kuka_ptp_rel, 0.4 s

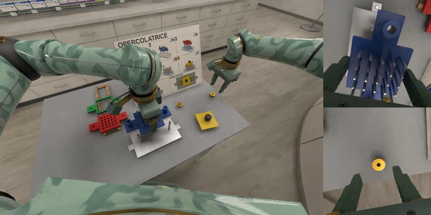R joints 101 30 -110 68 -105 89 -111, 592 -236 79, -1 0 -100, 86 51 0, 52. L joints 95 27 -88 125 125 -113 74, 347 71 140, 1 1 -100, 87 50 1, 87. Torso joints 330. Base. Camera 142 6 496, 58 5 -81, 8 -100 0

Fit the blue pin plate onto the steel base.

R: PTP_REL {A1 -0.26, A2 -0.06, A3 0.00, A4 -0.26, A5 0.05, A6 -0.17, A7 -0.11}
L: PTP_REL {A1 -2.15, A2 -3.44, A3 -1.31, A4 -0.66, A5 -3.14, A6 0.74, A7 2.40}
L: GRIP(76.3)
SET_torso({t1 1.4})
